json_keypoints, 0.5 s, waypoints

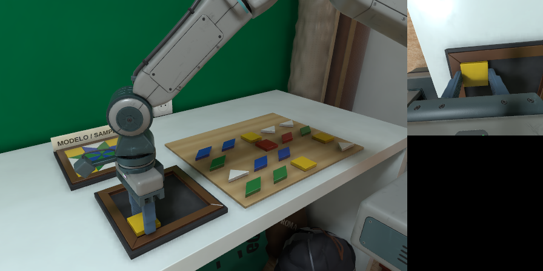R 445 462 35, 0 0 -100, 100 0 0, 49. Base. Camera 13 617 418, 75 -52 -42, -57 -82 0
{"arm": {"points": [444.4, 462.4, 154.6, 410.2, 461.9, 34.5, 479.1, 462.2, 34.7]}, "base": [0.0, 0.0, 0.000]}

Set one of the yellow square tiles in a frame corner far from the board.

{"arm": {"points": [444.2, 463.8, 151.8, 402.8, 462.3, 31.6, 486.7, 462.7, 32.0]}, "base": [-0.1, 0.0, 0.000]}
